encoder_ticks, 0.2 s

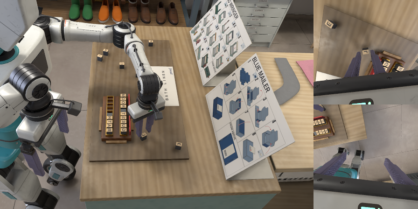R joints 143 49 -102 110 -48 105 -117, 328 -212 1178, 0 0 -100, 0 -100 0, 128. L joints 89 21 -83 81 88 -96 18, 514 82 943, 0 -1 -100, -66 -75 0, 32. Torso joints 351. Base. Camera 639 -565 1893, -9 64 -76, 96 25 10
3673,2604,888,3300,1505,3238,719,128,3056,2284,1103,2968,3047,959,2257,32,351,0,0,2048

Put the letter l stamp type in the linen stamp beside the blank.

3673,2603,888,3300,1505,3238,719,128,3044,2286,1098,2972,3036,971,2257,32,351,0,0,2048
